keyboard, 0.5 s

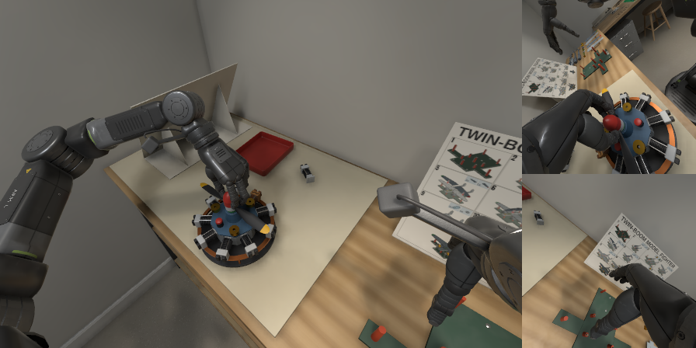R 221 324 132, 0 100 0, 67 0 74, 96, tips 15 -12 123, 21 106 124, 4 106 125, -13 107 122, -28 104 102. L -106 411 366, 0 100 -1, -75 0 66, 28, tips 15 -25 124, 23 -68 125, 6 -67 125, -10 -41 66, -22 -39 59. Base. Camera 1398, -5 68 73, 100 8 0

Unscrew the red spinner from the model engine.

L> r1 s1 q26 x18 thumb 2 -10 -2 index 0 5 -1 middle 0 6 -2 ring 0 0 -2 little 1 0 -2
